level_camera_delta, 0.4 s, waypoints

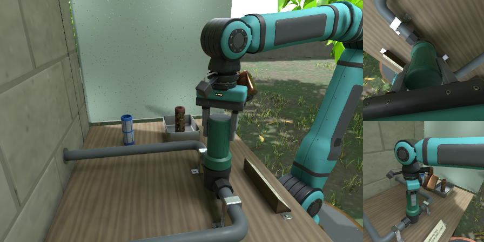R 94 262 551, 0 100 0, -93 0 38, 55. Camera 452, 0 38 92, 100 0 0

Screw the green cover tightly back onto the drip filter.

R500500499500498500514
